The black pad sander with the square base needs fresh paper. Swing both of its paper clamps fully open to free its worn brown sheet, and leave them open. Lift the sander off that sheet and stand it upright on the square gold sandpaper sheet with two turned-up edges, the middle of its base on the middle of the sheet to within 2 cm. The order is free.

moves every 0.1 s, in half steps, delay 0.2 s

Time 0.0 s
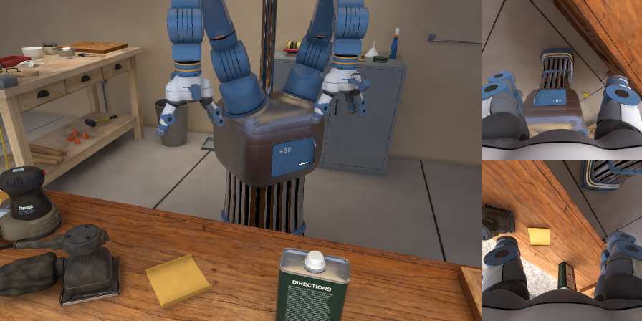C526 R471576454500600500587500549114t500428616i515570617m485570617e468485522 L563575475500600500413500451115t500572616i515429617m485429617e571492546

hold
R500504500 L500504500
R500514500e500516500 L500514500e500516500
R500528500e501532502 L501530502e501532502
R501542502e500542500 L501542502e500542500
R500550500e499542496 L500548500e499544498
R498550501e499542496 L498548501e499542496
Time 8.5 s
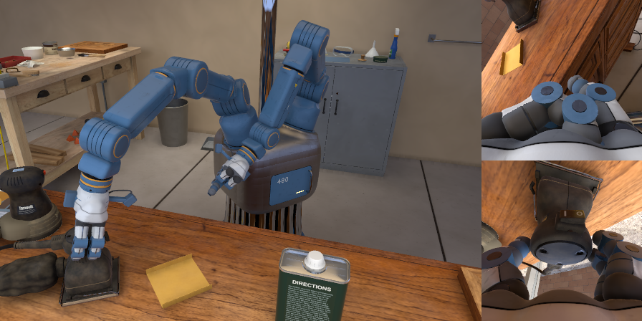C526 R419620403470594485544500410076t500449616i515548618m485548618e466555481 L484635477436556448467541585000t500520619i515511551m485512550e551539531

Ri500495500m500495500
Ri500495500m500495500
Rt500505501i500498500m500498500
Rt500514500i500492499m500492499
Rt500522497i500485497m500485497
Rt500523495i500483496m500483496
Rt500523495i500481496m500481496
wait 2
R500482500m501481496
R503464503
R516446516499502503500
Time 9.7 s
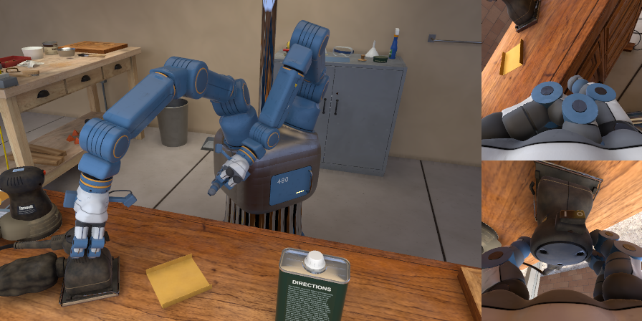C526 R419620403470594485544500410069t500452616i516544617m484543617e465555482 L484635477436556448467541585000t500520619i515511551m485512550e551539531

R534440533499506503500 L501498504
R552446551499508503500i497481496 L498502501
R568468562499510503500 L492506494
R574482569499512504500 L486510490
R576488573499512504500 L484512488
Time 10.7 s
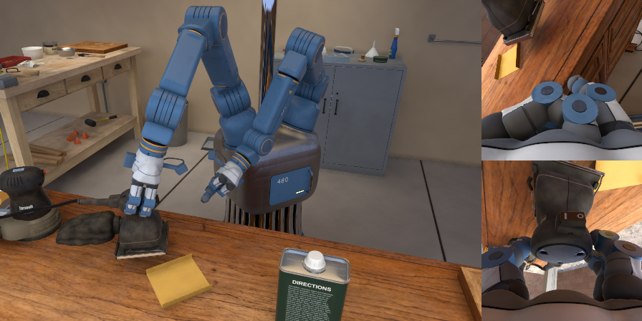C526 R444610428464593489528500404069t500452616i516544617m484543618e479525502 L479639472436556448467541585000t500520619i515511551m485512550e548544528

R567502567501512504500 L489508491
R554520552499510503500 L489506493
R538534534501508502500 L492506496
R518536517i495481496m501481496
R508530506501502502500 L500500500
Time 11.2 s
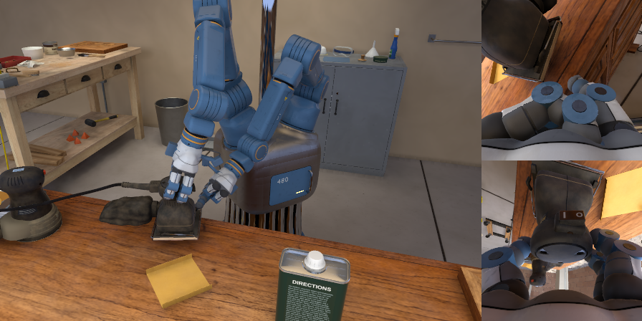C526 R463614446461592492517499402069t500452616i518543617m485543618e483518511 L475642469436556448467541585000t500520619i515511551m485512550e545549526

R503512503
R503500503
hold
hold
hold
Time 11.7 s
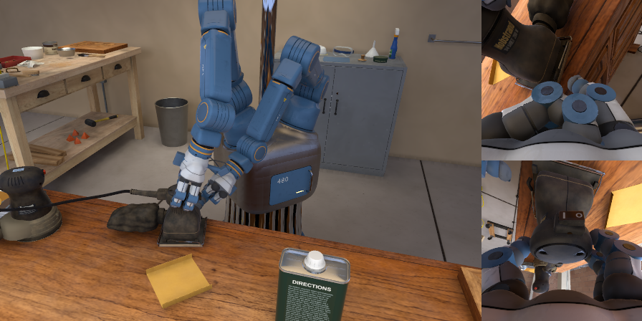C526 R464620447460591492517499401068t500451616i517543617m485543617e485519509 L474642469436556448467542585000t500520619i515511551m485512550e545549526

hold
Ri494482496m502482496
hold
hold
L499500498
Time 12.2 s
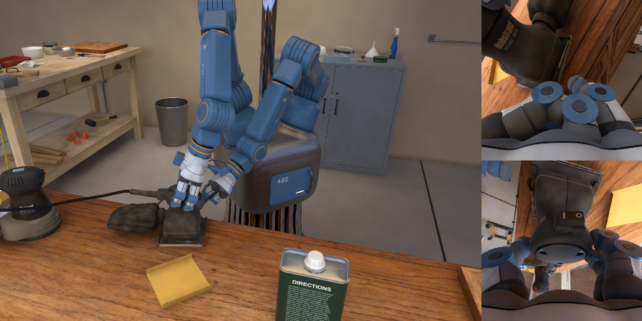C526 R464620447460591492517499401068t500451616i517543617m485543617e485519509 L474642469436556448467541585000t500520619i515511551m485512550e545549526

R502502499 L497508484500498500500
L493514473500496500500
R502502499 L495512470500496500500
L495506472
L497502478
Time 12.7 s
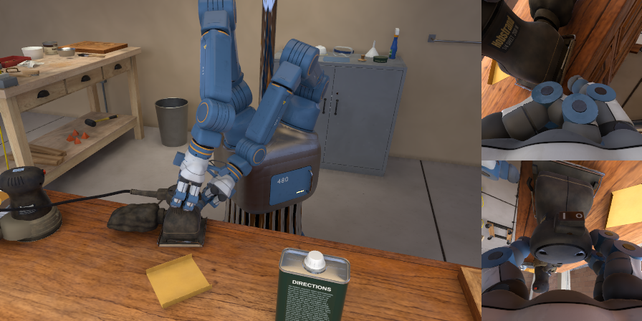C526 R464620447460591492517499401068t500451616i516543617m484542617e485519509 L474644466436556447466541584000t500520619i515511551m485512550e544552525

L499498484
L500496487
L500492487
Ri494482496m504482496 L500486485
L500480485t500497499
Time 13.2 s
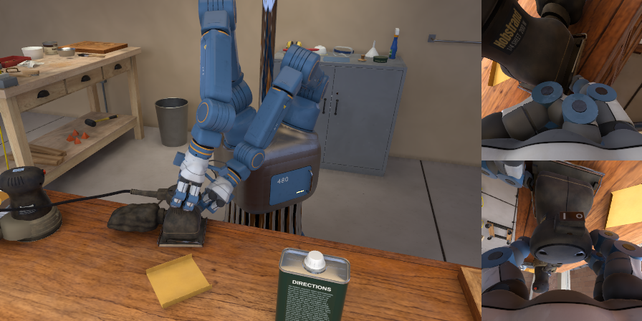C526 R464620447460591492517499401068t500451616i516543617m484542617e485519509 L473644461437556447466541584000t500521620i515511551m485512550e545555523

L499476490
R502502506 L494472495t500495498
L489468499495500506500
L485464500491500511500
L487466498488498514500t500491497
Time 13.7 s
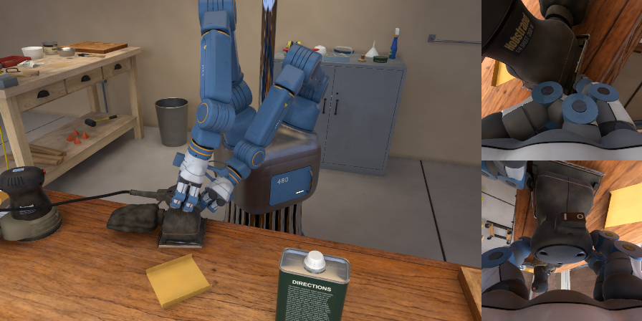C526 R464620446460591492517499401068t500452616i515544617m484543617e485519509 L473643459437557447466541585000t500527621i515511551m485512550e546554523

L484478503486498517500t500492497e487500504
L480478504486500517500t500497499
L480480502489500512500t500500501
L481480500491500511500t500502501
Rm506482496 L479482500491500511500
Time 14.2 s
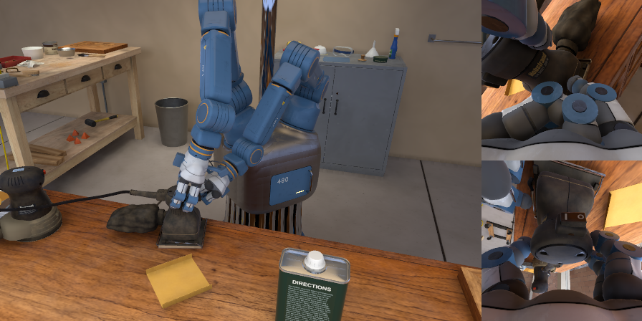C526 R464620446460591492517499401069t500452616i515544617m484543617e485519509 L469635460431543442460545580000t500518618i515511551m485512550e544553524

L484488501494500506500
L490492501
L496496499
L499498503
L504500513
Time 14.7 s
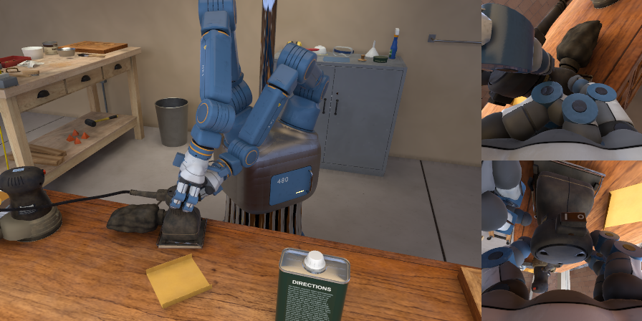C526 R464620446460591492517499401069t500452616i515544617m484543617e485519509 L464631459429535439457547577000t500520619i515511551m485512550e542554525

L510500526
L513500540
L510498545
L505500530
L503500510
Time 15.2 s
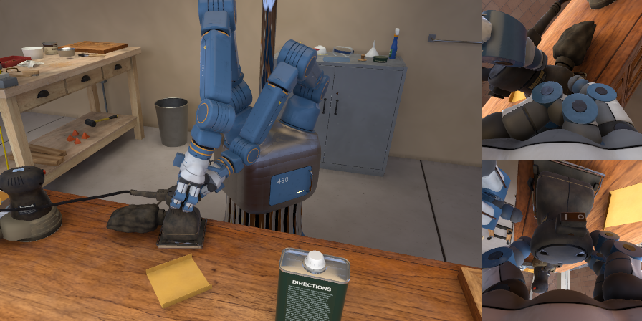C526 R464620446460591492517499401069t500452616i515544617m484543617e485519509 L466632464429535439457547577000t500520619i515511551m485512550e542551526

Ri495480496m507481496
hold
L503502501
R501504508 L515518501508500491500
R501508508 L529536499517502480500
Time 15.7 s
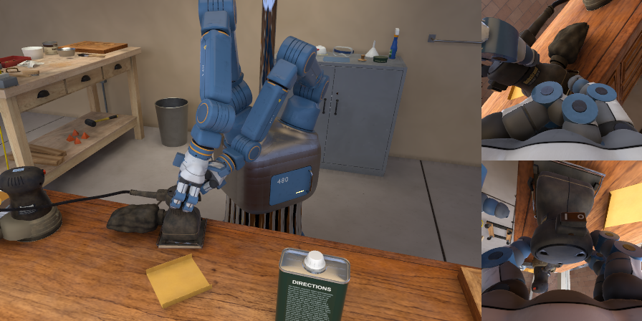C526 R464620446460591492517499401069t500452616i515544617m484543617e485519509 L466632468429535439457547577000t500520619i515511551m485512550e542550527

R502510508 L535546499520502477500
R502512508 L534548495520502477500
L518538484512502486500
L503524470505500494500
L495512466
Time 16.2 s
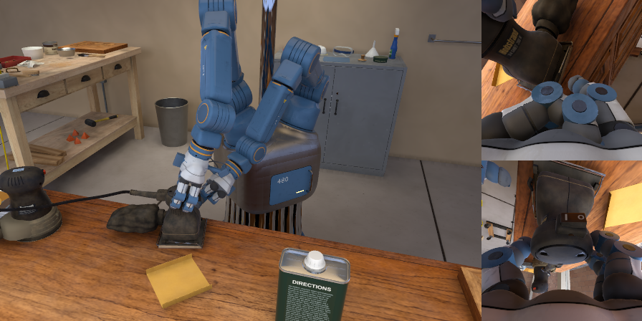C526 R464620446460591492517498401068t500452615i515544617m484543617e485519508 L474643466436555447466542584000t500520619i515511551m485512550e545551525

R501512508 L495504470
L497500478
Rm508481496 L499500484
L500496485
L501492485t500499500
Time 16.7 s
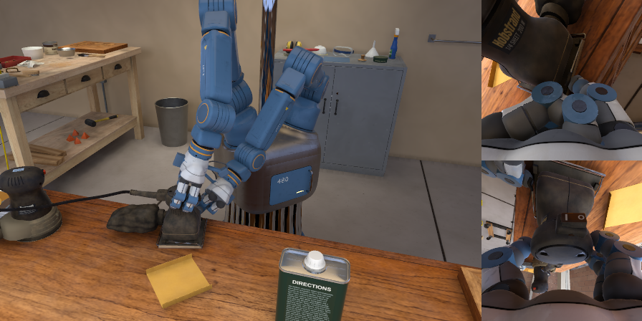C526 R464620446460591492517498401068t500452615i515544617m484543617e485519508 L473645460436556448467541585000t500521619i515511551m485512550e547556522

L501488483
L498482482
L496478482
L495474485
L491472486
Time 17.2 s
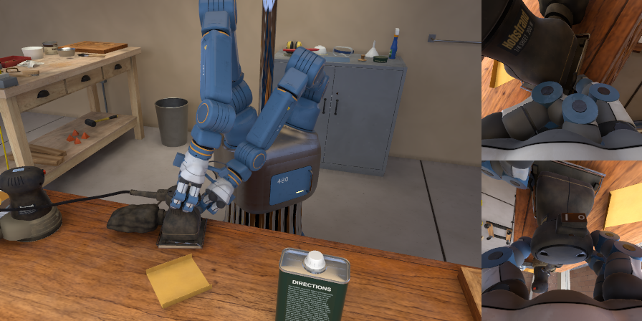C526 R464620446460591492517498401068t500453615i515544617m484543617e485519508 L473644458436557448467541585000t500527621i515511551m485512550e548556521

L490470488t500490497
Ri500481496m501481496 L490470488t500488496
Lt500486496
R502512508 Lt500486495
R502512508 Lt500489496
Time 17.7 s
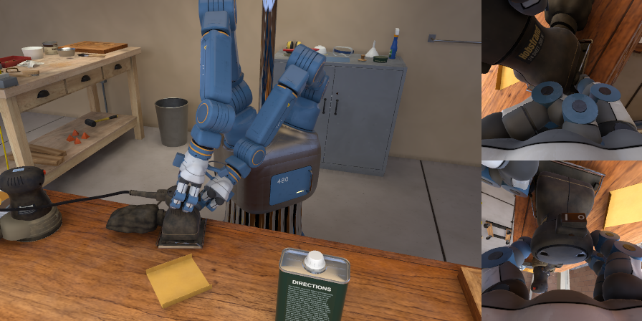C526 R464620446460591491517498402068t500453615i515544617m483544617e485519508 L472639457436556447467542585000t500525620i515511551m485512550e548555522

Lt500490496
Lt500491496
L499494498499498503500
L497490503495498506500e486490509
L491484505491498511500e484490509
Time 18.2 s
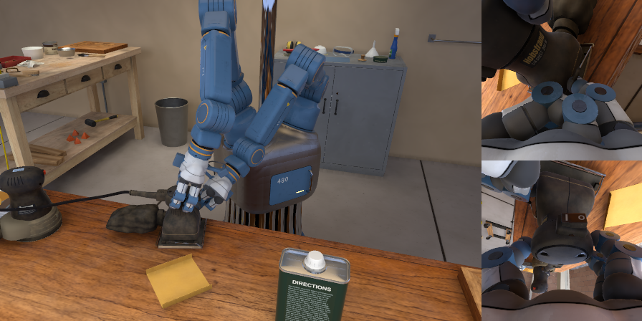C526 R464620446460591492517499402068t500453615i515544617m483544617e485519508 L472639457436556448466541585000t500518618i515511551m485512550e548555522

L485480505486498515500e489498506
Rm503481496 L482478502485500517500t500496498e492504501
L481478500488500514500t500498500e494506500
L479478498489500512500t500499500e494506500
L479482498491500511500t500501501e491508499
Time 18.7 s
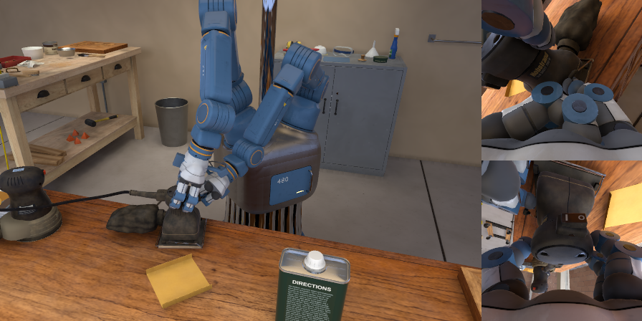C526 R464620446460591492517499402068t500453615i515544617m483544617e485519508 L468634458430542442460545580000t500513616i515511551m485512550e545554524

L480486498492500509500t500502501
L487492498t500503501
L492496501t500503501
Lt500504502
L500500506t500504502
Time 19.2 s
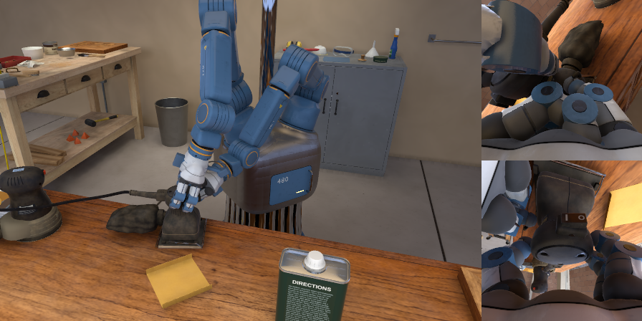C526 R464620446460591492517499402068t500453615i515544617m483544617e485519508 L464631458428534440458547577000t500514617i515511551m485512550e543555524

L505502517t500505502
L510502532
L513500546t500505502
L510500539
L505500517t500501500
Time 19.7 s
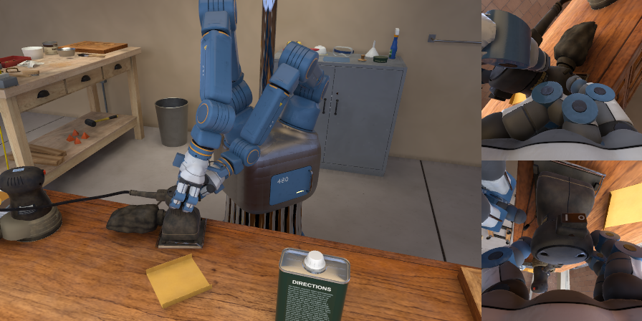C526 R464620446460591492517499402068t500453615i515544617m483544617e485519508 L466631464428534440458547577000t500519619i515511551m485512550e543552525

L501500504
hold
hold
R495502506502490499500 L512492513492508488500
R487494506500476500500 L527482527482516476500
R478494509500468500500m502482497 L532478530475520468500
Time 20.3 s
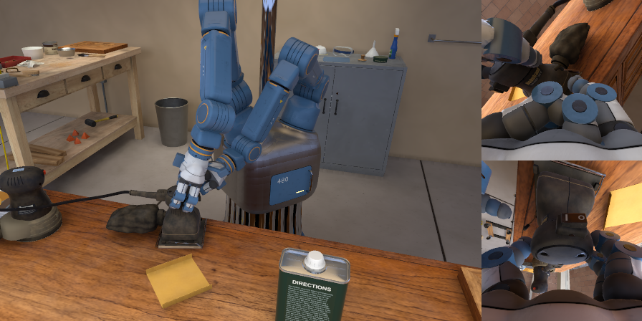C526 R464620446460591492517499402068t500453615i515544617m483544617e485519508 L466631467428534440458547577000t500520619i515511551m485512550e543551526

R474494510500464500500 L533482523474524464500
R475494512501460502500m499481496 L527490504474526464500
R475496512501454502500 L520496483472528465500e501490508
R470494512501450502500 L510502472472530465500e496502501
R466494513500450500500 L500504468472530465500
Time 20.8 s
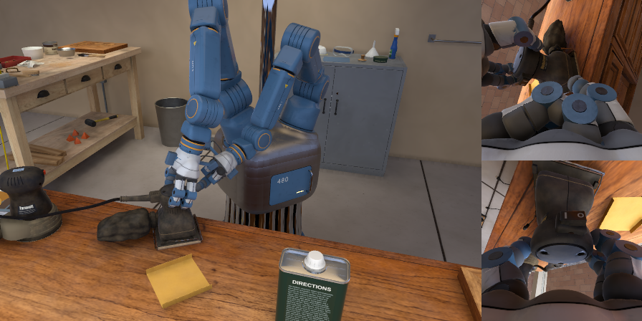C526 R458620448466591478551498414068t500452615i517544617m484544617e476516517 L475627471428544446494574568000t500520619i515511551m485512550e545540533

R466494513500448500500 L496506468473530467500
R469496514503446501500 L497508470473530469500
R472496511503452501500 L496508474476528472500
R476496510500458500500 L495508477480526477500
R477496507500460500500 L493508479481526479500
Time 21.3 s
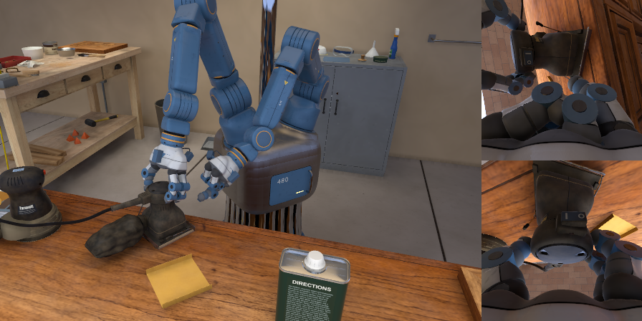C526 R450620451479591465583498444068t500452615i516544617m483543617e469515524 L475629463429553454533583545000t500520619i515511551m485512550e545543530

R477494507501460502500 L491510478479526479500
R477496507499462503500 L489510478478526478500
R477494507498460501500 L485514478478530478500
R478494509500458500500e483506499 L478518476476534476500
R481496506500462500500e482508495 L467528477475536474500
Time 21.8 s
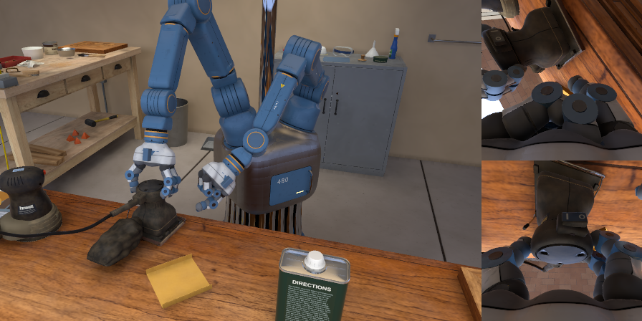C526 R443620453492591460597498477068t500452615i515544617m483543617e465515527 L473631457430560460559579517000t500520619i515511551m485512550e545549526

R483498505498464501500e486508494 L458532480476536476500
R489500504498474501500e492508494 L457530484484526482500
R496500501 L462524485
R503502501 L475516489497502499500
R503502501m503482496
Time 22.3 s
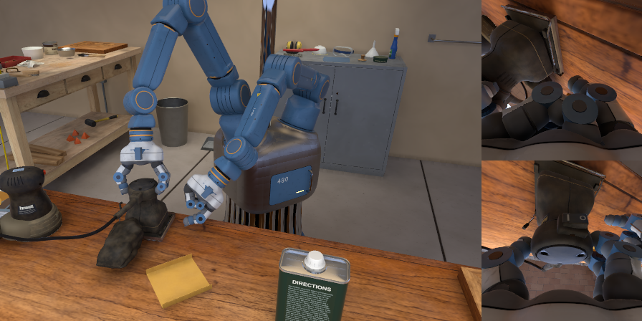C526 R438620455504591459600498507068t500453615i514544617m482543617e461516526 L463639450433567469574565480000t500520619i515511551m485512550e531562526

L498500501
hold
L500500500
hold
hold
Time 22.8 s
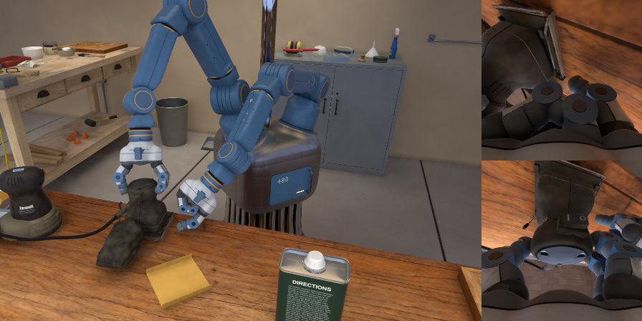C526 R438620455504591459600499507068t500453615i514544617m482543617e461516526 L460641449433567469574564479000t500520619i515511551m485512550e528567526

hold
hold
hold
hold
hold
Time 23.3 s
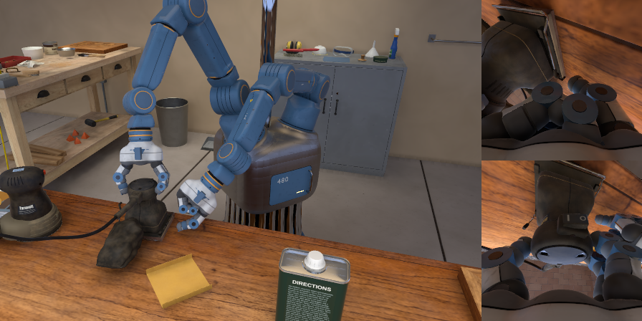C526 R438620455504591459600499507068t500453615i514544617m482543617e461516526 L460641449433567469574564479000t500520619i515511551m485512550e528567526

R502504499 L482508497500506500500
R502508499 L465514496500510500500
R502510499t500522496i502480496m505482496 L461514498500508500500
R503512501 L467506496
R504512501 L476502497
R508512499 L483500499
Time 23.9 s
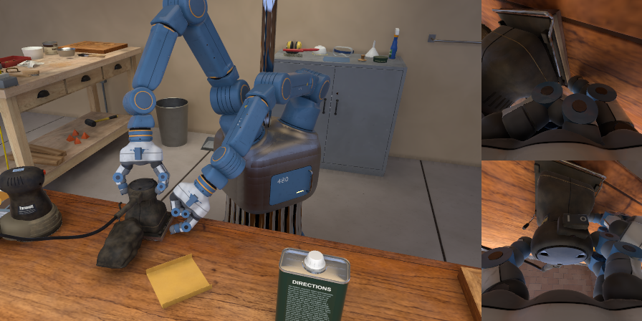C526 R438620455504591459600499508068t500453615i514545617m481543617e461517526 L454643449431567472573564475000t500520619i515511551m485512550e524577526

L485496500
L482492502
L479490500
L479486500
L482482502t500493498
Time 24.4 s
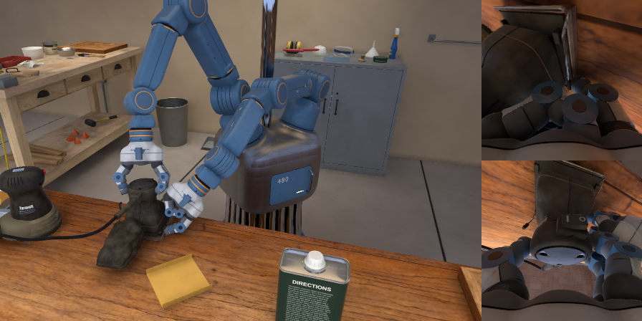C526 R438620455504591459600499507068t500452615i514544617m481543617e461517526 L451642449432568472573563476000t500525620i515511551m485512550e522578527

L484478501t500490497
L484474503498500507500i499482481
L487470506497500509500t500488497i499480481
Rm504483497 L494466508494500514500t500486496i499478480
L499462511492500519500i499475480
